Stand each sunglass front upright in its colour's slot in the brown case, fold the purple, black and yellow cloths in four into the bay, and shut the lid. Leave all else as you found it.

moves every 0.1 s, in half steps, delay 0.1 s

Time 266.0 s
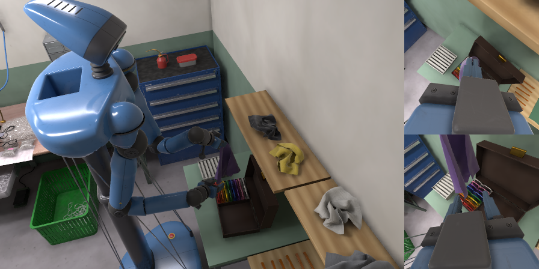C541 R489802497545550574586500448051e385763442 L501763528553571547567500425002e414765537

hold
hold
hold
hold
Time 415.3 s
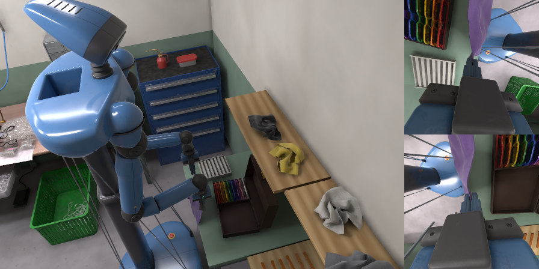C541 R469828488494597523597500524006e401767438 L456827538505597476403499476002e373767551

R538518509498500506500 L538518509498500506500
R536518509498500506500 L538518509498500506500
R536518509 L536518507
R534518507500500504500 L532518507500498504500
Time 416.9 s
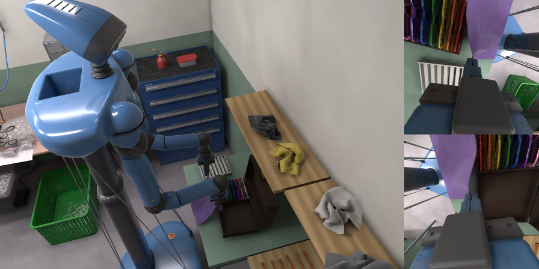C541 R485837492486597522597509524006e420769448 L472836542497597474403491476002e395769551

hold
hold
hold
hold
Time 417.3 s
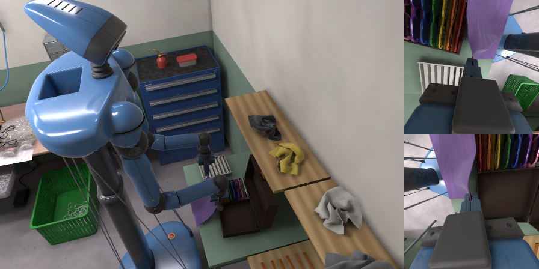C541 R485837492486597522597509524006e420769448 L472836542497597474403491476002e395769552

hold
hold
hold
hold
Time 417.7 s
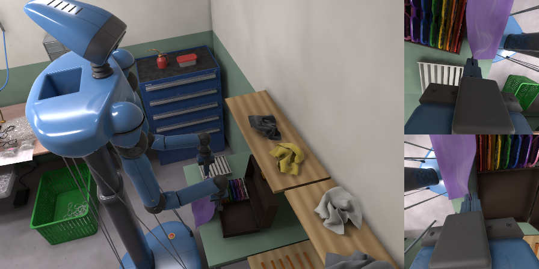C541 R485837492486597522597509524006e420769448 L472836542497597474403491476002e395769551

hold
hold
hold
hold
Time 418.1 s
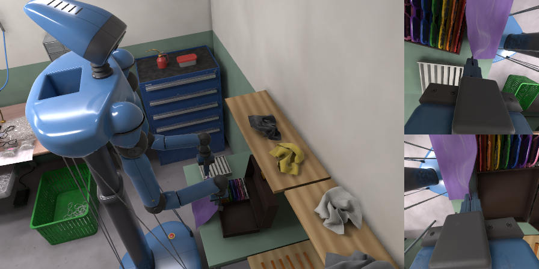C541 R485837492486597522597508524006e420769448 L472836542497597474403491476002e395769551

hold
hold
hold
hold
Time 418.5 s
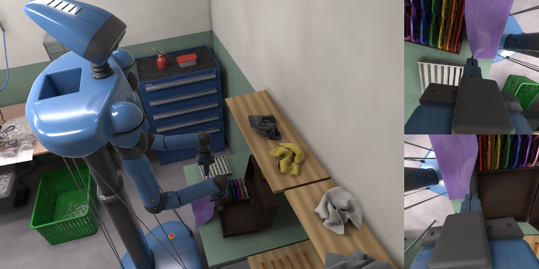C541 R485837492486597522597509524006e420769448 L472836542497597474403491476002e395769551

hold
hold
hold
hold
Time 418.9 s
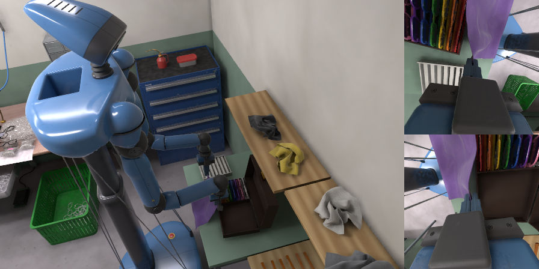C541 R485837492486597522597509524006e420769448 L472836542497597474403491476002e395769551

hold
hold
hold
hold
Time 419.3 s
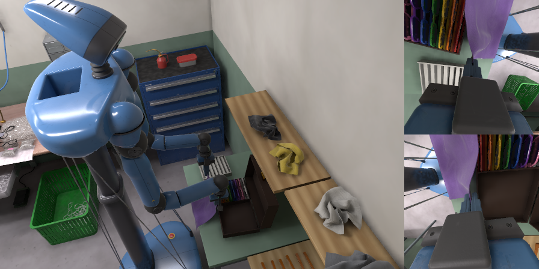C541 R485836492486597522597509524006e421769448 L472836542497597474403491476002e395769551

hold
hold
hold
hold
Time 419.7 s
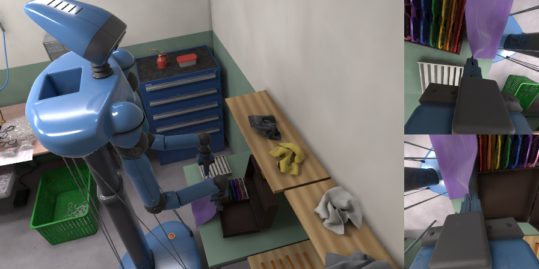C541 R485837492486597522597509524006e420769448 L472836542497597474403491476002e395769551

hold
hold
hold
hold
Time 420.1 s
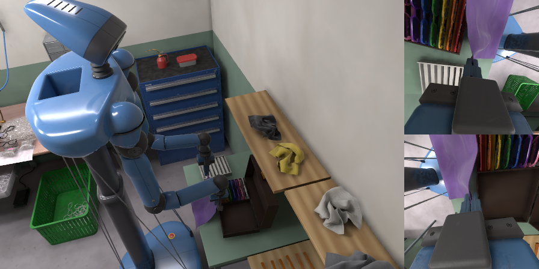C541 R485837492486597522597509524006e420769448 L472836542497597474403491476002e395769551

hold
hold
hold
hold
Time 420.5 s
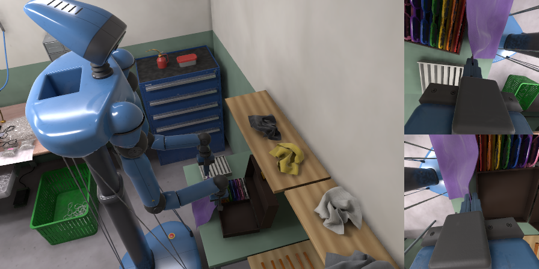C541 R485837492486597522597508524006e420769448 L472836542497597474403491476002e395769551

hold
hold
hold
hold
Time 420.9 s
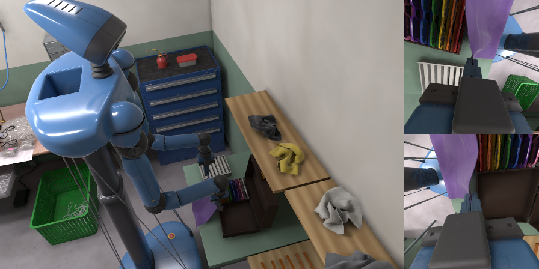C541 R485837492486597522597509524006e421769448 L472836542497597474403491476002e395769551

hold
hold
R502500500 L504500500
R508500500 L512500500
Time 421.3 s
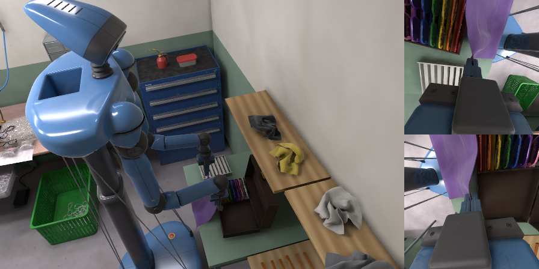C541 R485837492486597522597509524006e421769448 L472836542497597474403491476002e395769552

R512500498 L516500500
R512500498 L518498502
R512500500 L520498502
R514498500 L518500500
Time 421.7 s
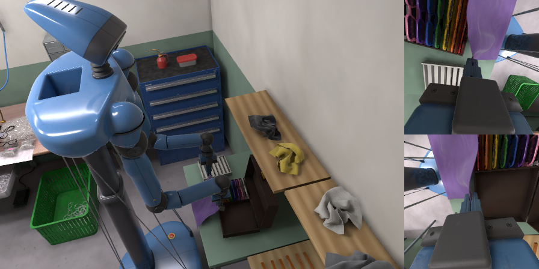C541 R487837492486597522597509524006e422769448 L476836542497597474403491476002e398769552

R512498498 L516500500
R508500500 L514500500
R504500500
hold
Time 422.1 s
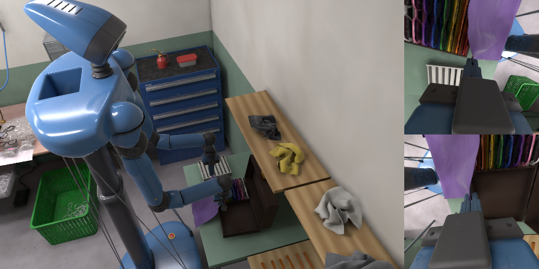C541 R490837492486597522597509524006e424769449 L479836542497597474403491476002e402769552

hold
hold
hold
hold
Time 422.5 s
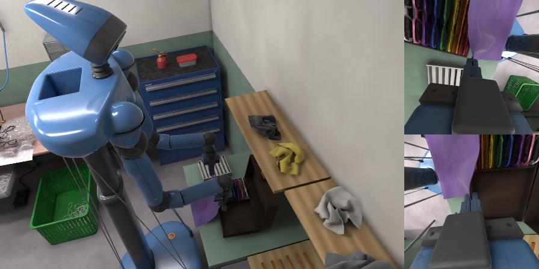C541 R490837492486597522597509524006e424769449 L479836542497597474403491476002e402769552

hold
hold
hold
L500498500
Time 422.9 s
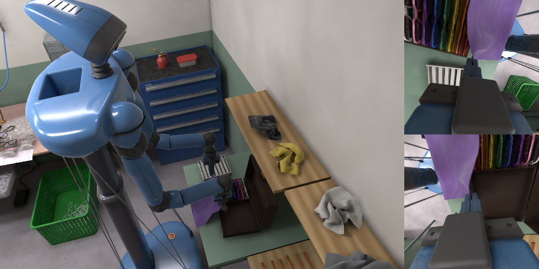C541 R490837492486597522597509524006e424769449 L479836542497597474403491476002e402769552

hold
hold
hold
hold
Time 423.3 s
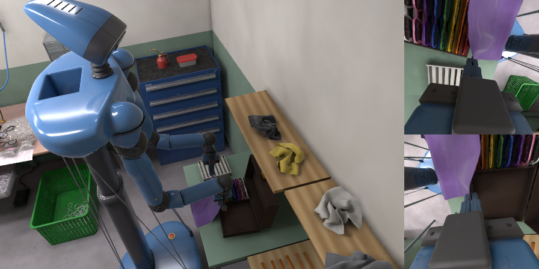C541 R490837492486597522597509524006e424769449 L479836542497597474403491476002e402769552

hold
hold
hold
hold
